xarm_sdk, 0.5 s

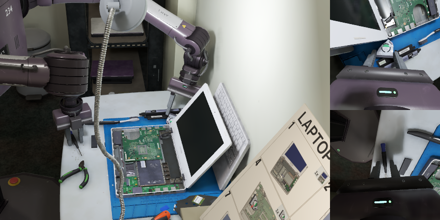R 252 87 15, -1 0 -100, 79 62 0, 26. L 545 289 27, -19 -40 -89, -98 13 15, 50. Base. Camera 718 -893 916, -14 79 -59, 98 21 4
right.set_servo_cartesian([252.2, 86.9, 14.5, -179.7, -0.5, 128.0])
right.set_gripper_position(204)
left.set_servo_cartesian([545.5, 289.0, 26.5, 170.2, -24.8, -93.4])
left.set_gripper_position(390)
base.move(0.0, 0.0, 0.0)

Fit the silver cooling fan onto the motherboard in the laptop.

left.set_servo_cartesian([545.5, 289.4, 26.4, 170.2, -24.8, -93.4])
left.set_gripper_position(358)
base.move(0.1, 0.1, 0.0)
